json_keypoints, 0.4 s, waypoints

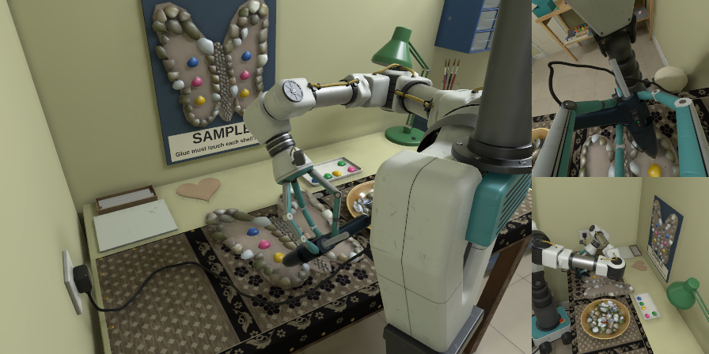R 256 -76 145, -70 7 -71, 61 57 -55, 53, tips 0 -13 197, 36 21 198, -38 20 199. Base. Camera -66 417 645, 61 -60 -52, -70 -72 0
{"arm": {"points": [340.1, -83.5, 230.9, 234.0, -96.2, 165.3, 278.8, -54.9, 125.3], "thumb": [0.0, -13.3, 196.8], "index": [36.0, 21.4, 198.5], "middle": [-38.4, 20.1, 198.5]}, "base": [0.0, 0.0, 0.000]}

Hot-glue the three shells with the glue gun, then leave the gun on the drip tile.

{"arm": {"points": [361.0, -76.5, 261.1, 258.1, -85.9, 192.4, 296.8, -50.4, 158.2], "thumb": [-1.0, -8.9, 195.6], "index": [27.4, 12.3, 196.5], "middle": [-27.8, 15.0, 196.6]}, "base": [-0.1, 0.4, 0.000]}
